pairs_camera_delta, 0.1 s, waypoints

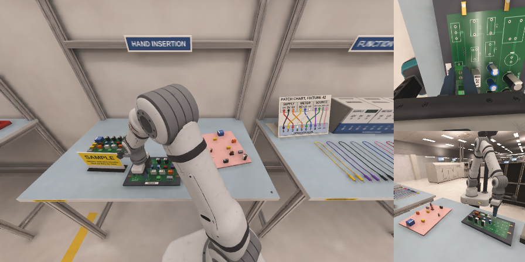R -266 231 689, 0 79 62, 0 -62 79, 13. Base. Head -17 38. Camera 658, 0 -79 -61

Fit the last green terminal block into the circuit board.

position x=+2 y=+14 z=+11 rotation rx=-0.1 ry=-0.1 rz=-0.2 grip=-12 | base forward=+1 left=+0 turn_left=-0.1 | head pan=+0.3 tilt=+0.0
